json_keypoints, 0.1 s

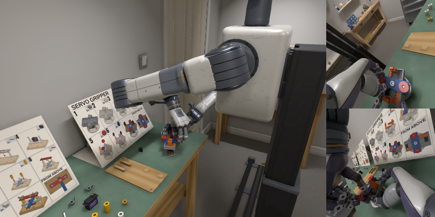R 367 -37 52, -36 90 -26, 93 37 -1, 47, tips 15 15 124, 24 77 125, 6 77 125, -10 43 56, -22 42 51. L 318 -7 77, 1 0 -100, 88 -47 0, 18, tips 17 -30 124, 24 -63 125, 6 -64 125, -11 -43 56, -22 -42 51. Base. Camera -71 757 596, 48 -78 -39, -86 -52 -1
{"right": {"points": [410.0, -144.7, 82.9, 335.5, -49.8, 52.1, 397.6, -24.8, 51.6], "thumb": [15.3, 14.7, 124.5], "index": [23.8, 76.8, 125.0], "middle": [6.4, 76.5, 124.8], "ring": [-9.8, 43.2, 56.4], "little": [-21.8, 42.1, 51.3]}, "left": {"points": [316.9, -7.1, 196.8, 334.6, -15.9, 76.9, 300.7, 2.2, 76.7], "thumb": [17.1, -29.9, 124.3], "index": [23.7, -62.7, 125.1], "middle": [6.3, -64.0, 125.1], "ring": [-10.6, -42.7, 56.0], "little": [-22.0, -41.6, 51.2]}, "base": [0.0, 0.0, 0.000]}

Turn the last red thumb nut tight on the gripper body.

{"right": {"points": [410.3, -145.0, 83.2, 342.7, -47.2, 52.3, 391.0, -27.8, 51.9], "thumb": [16.3, 29.7, 122.5], "index": [23.1, 70.4, 124.1], "middle": [6.7, 70.1, 123.3], "ring": [-9.9, 42.6, 56.3], "little": [-21.4, 42.2, 51.4]}, "left": {"points": [316.8, -7.2, 200.8, 337.5, -15.9, 80.8, 295.6, 1.4, 80.8], "thumb": [16.9, -27.0, 124.3], "index": [23.8, -67.0, 125.1], "middle": [6.3, -68.3, 125.1], "ring": [-10.8, -42.9, 55.7], "little": [-21.4, -41.1, 51.4]}, "base": [0.0, -0.1, 0.000]}
